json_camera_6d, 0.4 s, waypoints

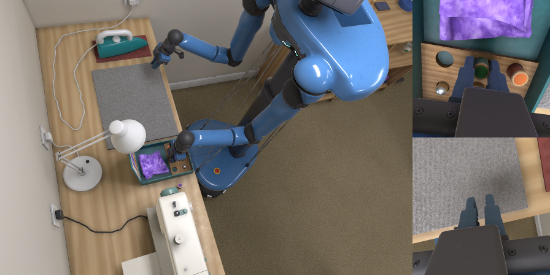R -268 -376 1600, -56 39 73, -21 -92 34, 14. L -166 99 1511, -35 41 84, -29 -90 32, 23. Base. Camera 2375, 19 -38 -91
{"right": {"position": [-0.268, -0.376, 1.600], "rotation": [-0.803, -0.038, -0.595, -0.207, -0.918, 0.338], "gripper": 0.014}, "left": {"position": [-0.166, 0.099, 1.511], "rotation": [-0.891, 0.134, -0.433, -0.290, -0.902, 0.318], "gripper": 0.023}, "base": [0.000, 0.000, 0.000]}

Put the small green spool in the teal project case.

{"right": {"position": [-0.268, -0.376, 1.600], "rotation": [-0.803, -0.038, -0.595, -0.207, -0.918, 0.337], "gripper": 0.014}, "left": {"position": [-0.165, 0.100, 1.513], "rotation": [-0.893, 0.136, -0.430, -0.290, -0.903, 0.318], "gripper": 0.038}, "base": [0.000, 0.000, 0.000]}
